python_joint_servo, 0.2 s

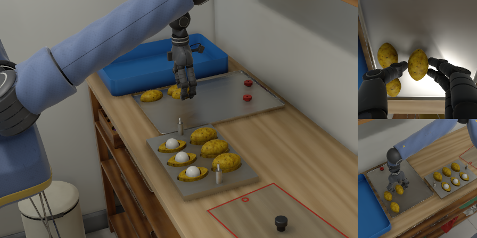R joints 117 12 -115 101 -66 21 -81, 730 69 54, 1 1 -100, -19 -98 -1, 47, tips 0 -35 176, 15 34 178, -15 35 178. Torso joints 536. Base. Camera -161 -1623 958, 40 79 -47, 87 -48 -6
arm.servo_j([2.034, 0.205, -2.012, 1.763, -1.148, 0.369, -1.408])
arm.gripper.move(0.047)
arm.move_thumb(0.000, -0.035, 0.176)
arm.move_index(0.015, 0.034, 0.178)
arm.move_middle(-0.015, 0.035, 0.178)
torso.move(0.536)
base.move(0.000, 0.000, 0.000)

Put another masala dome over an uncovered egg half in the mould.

arm.servo_j([2.079, 0.248, -2.005, 1.819, -1.157, 0.394, -1.398])
arm.gripper.move(0.032)
arm.move_thumb(0.000, -0.030, 0.175)
arm.move_index(0.015, 0.030, 0.177)
arm.move_middle(-0.015, 0.031, 0.177)
torso.move(0.537)
